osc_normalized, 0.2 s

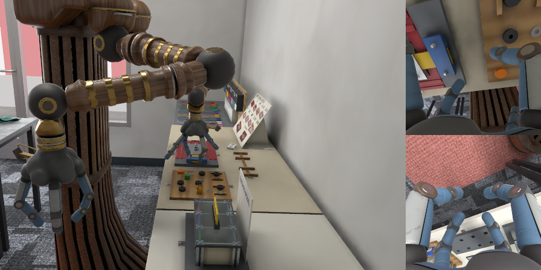R 48 -721 198, 0 0 -100, 94 34 0, 60, tips 0 -40 179, 40 0 179, 0 40 179, -40 0 179. L 385 73 79, 0 1 -100, 57 -82 -1, 74, tips 0 54 179, 142 0 161, 0 -40 172, -146 0 157. Base. Camera 349 -1459 644, 5 96 -29, 100 -3 5

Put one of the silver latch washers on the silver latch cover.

[0.000, 0.000, 0.000, 0.000, 0.000, 0.000, 0.39, 0.000, 0.000, 0.000, 0.000, 0.000, 0.000, 0.000, 0.000, 0.000, 0.000, 0.000, 0.000, -0.010, -0.171, -0.018, -0.008, 0.002, -0.051, 0.46, 0.000, -0.050, -0.044, 0.000, 0.000, 0.000, 0.000, 0.055, -0.031, 0.000, 0.000, 0.000, 0.000, 0.000, 0.000]
